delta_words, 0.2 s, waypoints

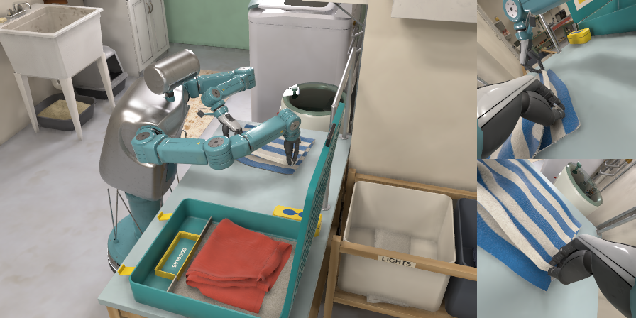R 164 1053 1473, -8 97 -24, 43 25 86, 0, tips 16 43 123, 23 57 126, 5 54 124. L -64 1053 1590, -3 97 -24, -88 9 47, 0, tips 15 -41 123, 20 -52 125, 4 -55 126. Base. Camera 1893, -2 57 82, 100 4 0

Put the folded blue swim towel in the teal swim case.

R down 1 near 5 tipnear 1t503530484i497476488m500490495 L left 2 down 3 near 3 tipleft 1t505469484i498522489m501513493
